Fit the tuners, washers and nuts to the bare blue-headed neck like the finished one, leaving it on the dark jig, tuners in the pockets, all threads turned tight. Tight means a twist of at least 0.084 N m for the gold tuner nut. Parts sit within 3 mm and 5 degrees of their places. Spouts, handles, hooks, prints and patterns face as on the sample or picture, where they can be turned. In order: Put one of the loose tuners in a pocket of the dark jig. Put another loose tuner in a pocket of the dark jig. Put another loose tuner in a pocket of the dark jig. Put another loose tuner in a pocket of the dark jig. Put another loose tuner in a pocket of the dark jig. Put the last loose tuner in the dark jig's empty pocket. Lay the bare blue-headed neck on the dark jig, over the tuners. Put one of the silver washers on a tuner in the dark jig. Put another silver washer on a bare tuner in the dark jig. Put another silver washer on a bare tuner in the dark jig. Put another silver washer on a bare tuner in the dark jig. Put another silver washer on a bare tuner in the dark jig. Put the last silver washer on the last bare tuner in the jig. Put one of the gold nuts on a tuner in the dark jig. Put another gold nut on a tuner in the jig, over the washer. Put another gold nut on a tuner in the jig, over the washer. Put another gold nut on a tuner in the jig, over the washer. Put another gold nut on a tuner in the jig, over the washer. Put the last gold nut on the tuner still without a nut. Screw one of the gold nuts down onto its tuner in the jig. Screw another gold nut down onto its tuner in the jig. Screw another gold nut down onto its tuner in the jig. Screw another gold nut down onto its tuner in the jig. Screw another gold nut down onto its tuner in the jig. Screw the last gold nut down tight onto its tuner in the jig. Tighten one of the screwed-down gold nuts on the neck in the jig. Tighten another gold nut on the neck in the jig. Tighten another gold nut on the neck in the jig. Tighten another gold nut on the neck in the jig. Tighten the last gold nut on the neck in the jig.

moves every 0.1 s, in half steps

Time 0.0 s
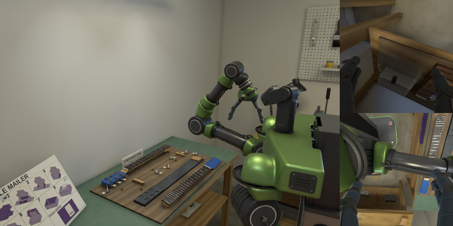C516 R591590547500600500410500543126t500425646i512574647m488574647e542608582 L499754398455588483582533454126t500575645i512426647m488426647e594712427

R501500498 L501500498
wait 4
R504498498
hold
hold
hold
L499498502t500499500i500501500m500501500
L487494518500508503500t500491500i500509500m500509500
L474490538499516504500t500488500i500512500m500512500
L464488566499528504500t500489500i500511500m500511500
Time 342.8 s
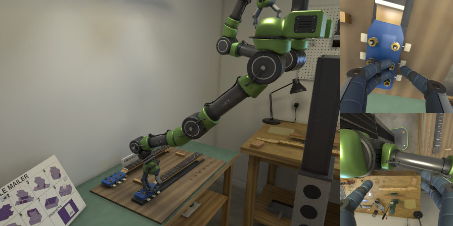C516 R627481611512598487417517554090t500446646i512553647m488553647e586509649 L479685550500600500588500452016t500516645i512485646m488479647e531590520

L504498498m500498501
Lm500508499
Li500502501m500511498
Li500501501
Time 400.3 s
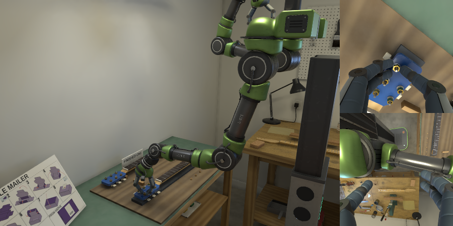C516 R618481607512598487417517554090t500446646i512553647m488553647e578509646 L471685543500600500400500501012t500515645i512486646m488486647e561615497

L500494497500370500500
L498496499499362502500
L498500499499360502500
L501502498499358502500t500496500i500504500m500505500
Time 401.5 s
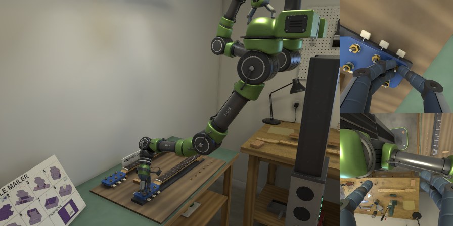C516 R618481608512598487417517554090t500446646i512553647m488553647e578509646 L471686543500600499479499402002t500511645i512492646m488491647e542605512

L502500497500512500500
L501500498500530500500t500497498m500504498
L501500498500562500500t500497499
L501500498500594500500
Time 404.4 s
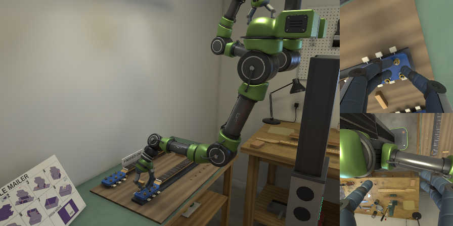C516 R618481608512598487417517554090t500446646i512553647m488553647e578509646 L471678544500600500416500446014t500517646i512485647m488485647e555612503

L503488500499396502500
L503488500500398500500
L501486498500400500500
L501486498500412500500
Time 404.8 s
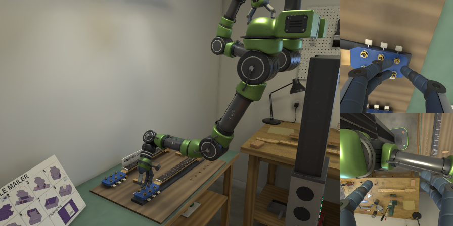C516 R618481608512598487417517554090t500446646i512553647m488553647e578509646 L471677544499600500458500409014t500517646i512485647m488485647e548608509

L501488498498430499500
L501492498498456499500
hold
hold
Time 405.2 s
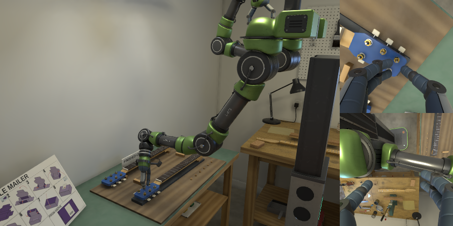C516 R618481608512598487417517554090t500446646i512553647m488553647e578509646 L471675544500600499488499401014t500517646i512485647m488485647e543605512

hold
hold
B501500500
B507501500
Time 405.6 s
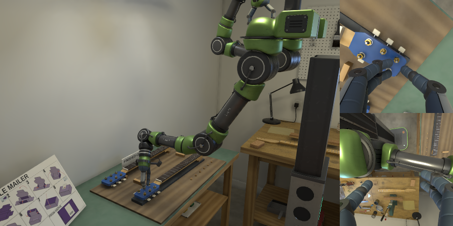C516 R618481608512598487417517554090t500446646i512553647m488553647e578509646 L471675544500600499488499401014t500517646i512485647m488485647e543605512

B517501500
B525502500
B525501501
B517501501
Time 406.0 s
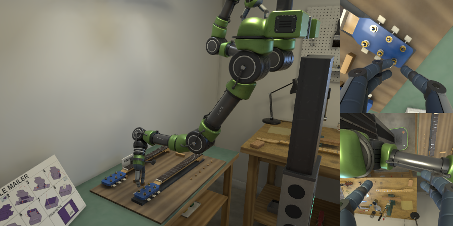C516 R609481613512598487417517554090t500446646i512553647m488553647e570510649 L462676549500600499488499401014t500517646i512485647m488485647e535605516

hold
hold
hold
hold
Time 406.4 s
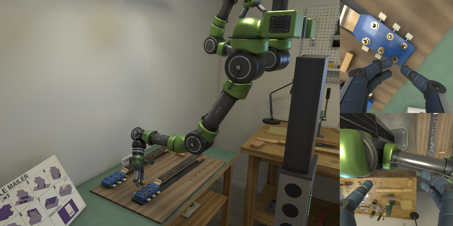C516 R611481612512599487417517554090t500446646i512553647m488553647e569508651 L463675548500600499489499401014t500517646i512485647m488485647e535606516

hold
hold
hold
hold
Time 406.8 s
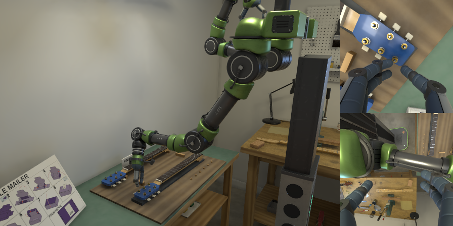C516 R609481613512598487417518553090t500446646i512553647m488553647e569510650 L462676549500600499488499401014t500517646i512485647m488485647e534605517

hold
hold
L509494494
hold
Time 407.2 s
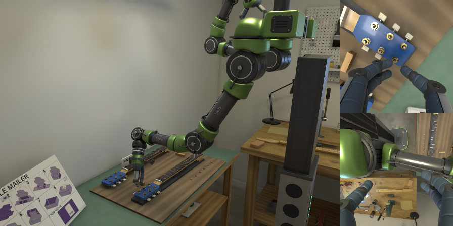C516 R610481612512598487417517554090t500446646i512553647m488553647e569509651 L463675548500600499489499401014t500517646i512485647m488485647e534605516

hold
L498520503
R497500500 L498538503
L502536501501498498500
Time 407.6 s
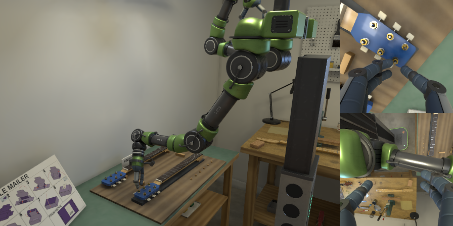C516 R609481613512598487417517554090t500446646i512553647m488553647e569509650 L462679549500600499489499401014t500517646i512485647m488485647e533605517

L503522500
hold
L502500497502500501500
hold
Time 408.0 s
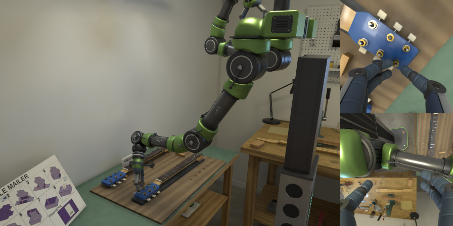C516 R610481612512598487417517554090t500446646i512553647m488553647e569509651 L462680549500600500489500401014t500517646i512485647m488485647e533604517

hold
L501508498500478500500t500498499
L501518498500452500500t500499500i500501500m500501500
L501522498500416500500t500499500
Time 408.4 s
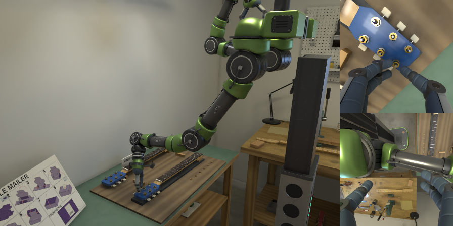C516 R610481613512598487417517554090t500446646i512553647m488553647e569509651 L462682549500600500503500400013t500516646i512485647m488485646e531603518

L504522498500390500500
L504514498500372500500
L505506496498362499500
L505500496498356499500
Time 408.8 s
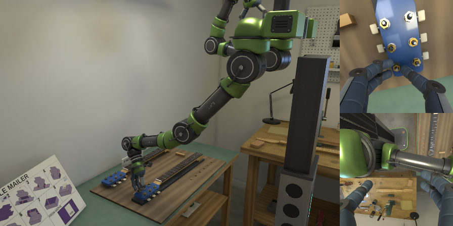C516 R610481613512598487417517554090t500446646i512553647m488553647e569509651 L462685549499600501557501418012t500515646i512486647m488486646e521596521

L505496496500352497500
L504496498501352498500
L504496498501352498500
L503496500501352498500
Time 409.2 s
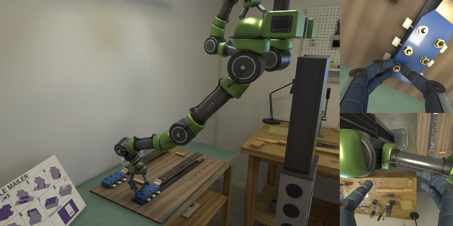C516 R610481612512598487417517554090t500446646i512553647m488553647e569509651 L462685549499600500600501494012t500515646i512486647m488486646e517595516

L504498501501352498500
L504496501501352498500
L503498500501352498500
L503496500501352498500
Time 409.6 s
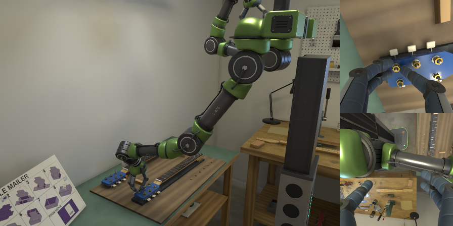C516 R610481612512598487417517554090t500446646i512553647m488553647e569509651 L462685550500600499574501568012t500515646i512486647m488486646e525603508

L503498500503352500500
L503498500503352500500
L503498500502352501500
L500500500502352501500
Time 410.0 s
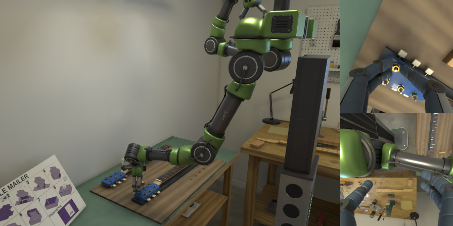C516 R610481612512598487417517554090t500446646i512553647m488553647e569509651 L462685550501600499502501600012t500515646i512486647m488486646e539611502

L500500500502354501500t500495500i500504500m500504500
L500502500502360501500i500505500m500505500
L500502500502368504500t500494500i500505500m500505500
L500502500502396504500t500500499i500505500m500505500
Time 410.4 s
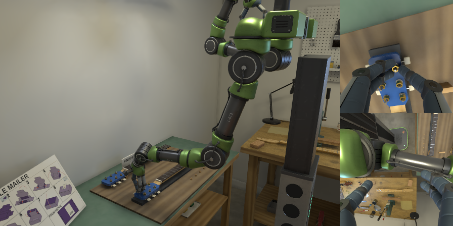C516 R610481612512598487417517554090t500446646i512553647m488553647e569509651 L462685550501600499433501574004t500512646i512491647m488489647e549614500

L500502500502436504500t500501499i500505500m500500499
L500500500t500497499i500501500m500501500
Lt500493498i500502498m500503498
Lt500493498i500502498m500504498
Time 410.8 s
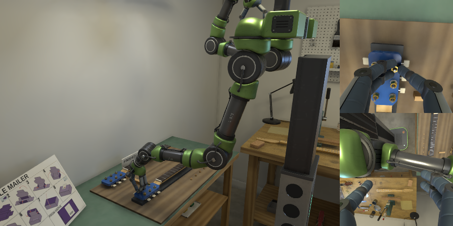C516 R610481612512598487417517554090t500446646i512553647m488553647e569509651 L462686550500600500420500560002t500510645i512492646m488490647e552615500

Li500503498m500505498
hold
L503500500500510500500
L503500500500524500500
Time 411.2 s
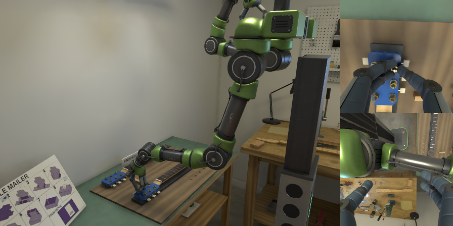C516 R610481612512598487417517554090t500446646i512553647m488553647e569509651 L462686550500600500420500560001t500510645i512492646m488490646e552615500

L503500500500546500500
L503500500500564500500
L503500500500586500500
L504500498500604500500
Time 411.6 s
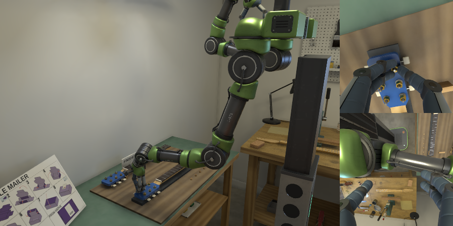C516 R610481612512598487417517554090t500446646i512553647m488553647e569509651 L462686550500600499447501585001t500510645i512492646m488491646e550614500

L504500498501626498500t500494498
L504500498501642498500
L504500498501654498500t500493498i500504499m500504499
L504500498503660500500t500493497
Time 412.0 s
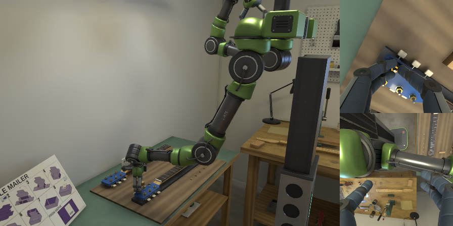C516 R610481613512598487417517554090t500446646i512553647m488553647e569509651 L462686550500600499520501598001t500510645i512492646m488491646e540611502

L502500497503662500500
L504500495501664498500
L502500494500664497500
L502498494500664497500
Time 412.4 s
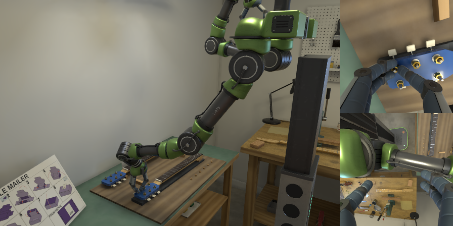C516 R610481612512598487417517554090t500446646i512553647m488553647e569509651 L463686550498600500588501547001t500510645i512493646m488491646e525603508

L502498494498662496500
L502498494498662499500
L502498494498664499500
L499498494497664500500
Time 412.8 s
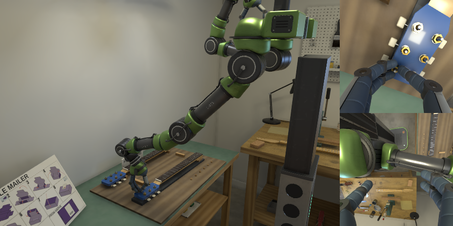C516 R610481612512598487417517554090t500446646i512553647m488553647e569509651 L463686549500600502593501462001t500510645i512493646m488492646e517595517

L499498494497664500500
L498498496496664502500
L498498496496664502500
L497500498496664502500
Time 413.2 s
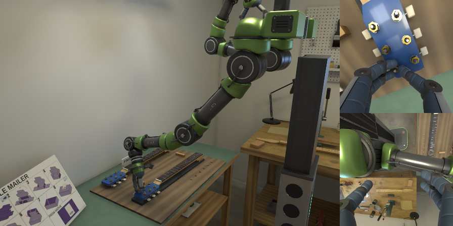C516 R610481612512598487417517554090t500446646i512553647m488553647e569509651 L463686549501600502530501405001t500510645i512493646m488491646e523598521

L497500498498664503500
L497498498498666503500
L498498499499666504500
L498498499499666504500
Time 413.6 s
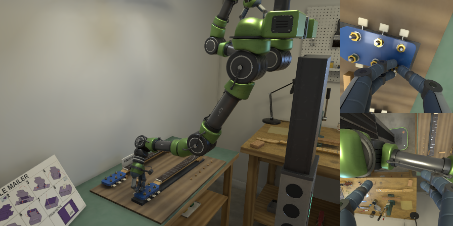C516 R610481612512598487417517554090t500446646i512553647m488553647e569509651 L462686549502600501446502416001t500510645i512493646m488492646e537607515

L499500502499664504500
L499500502499664504500
L500498500501658506500
L500498500502646507500
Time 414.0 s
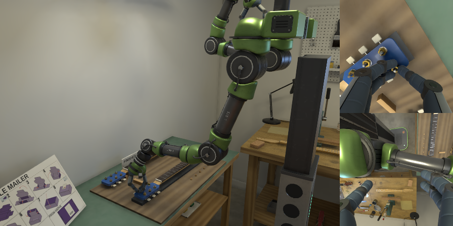C516 R610481612512598487417517554090t500446646i512553647m488553647e569509651 L462686549503600500401503488001t500511645i512493646m488492646e548613506

L500498500502628507500t500495498i500502499m500503499
L497498500502586507500t500498500i500501500m500501500
L498498499502542504500t500501500i500499500m500499500
L498494499502498504500t500502500i500498500m500498500
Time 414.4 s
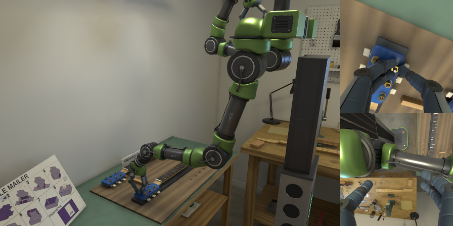C516 R610481612512598487417517554090t500446646i512553647m488553647e569509651 L462686550501600500405501532003t500512646i512492646m488491647e552615501

L501492498502466501500t500503500i500497500m500496500
L501492498502430501500t500503500i500497500
L501492498500400500500i500497500m500497500
L500494497500372500500i500497500
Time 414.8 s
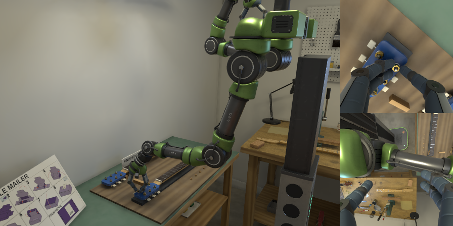C516 R610481612512598487417517554090t500446646i512553647m488553647e569509651 L462685549501600500400501496010t500515646i512489646m488487647e551614503

L498494496499354502500i500497500
L498496496498342503500m500499500
L500496497498336503500
L500496497498334503500
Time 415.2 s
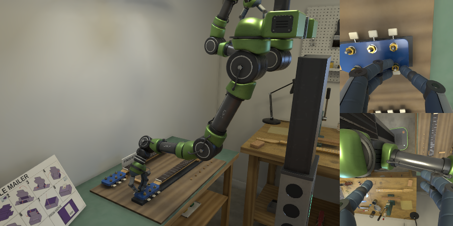C516 R610481613512598487417517554090t500446646i512553647m488553647e569509651 L462685549500600501437501423012t500515646i512486646m488486647e543610511

L502496497497334500500
L504496498498334499500
L505496496498334499500
L505496496500334497500
